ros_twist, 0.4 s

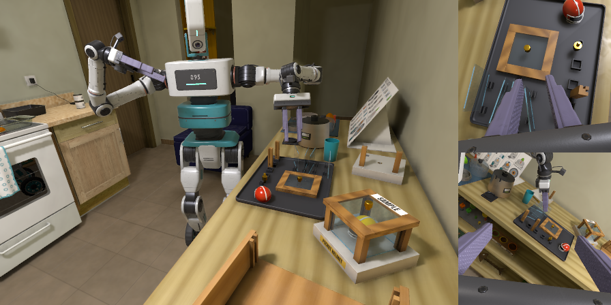R 372 -87 371, 0 92 -39, 94 14 32, 128. L 450 439 134, 52 4 -86, 7 -100 -1, 34. Base. Camera 1303 362 446, -90 -17 -39, -16 98 -6

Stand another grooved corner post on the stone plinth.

right_twist: {linear: {x: 0.000, y: 0.000, z: 0.000}, angular: {x: 0.00, y: 0.00, z: 0.00}}
right_gripper: {position: 0.128}
left_twist: {linear: {x: -0.007, y: -0.171, z: -0.023}, angular: {x: 0.00, y: 0.00, z: -0.73}}
left_gripper: {position: 0.034}
cmd_vel: {linear: {x: 0.000, y: 0.000}, angular: {z: 0.000}}
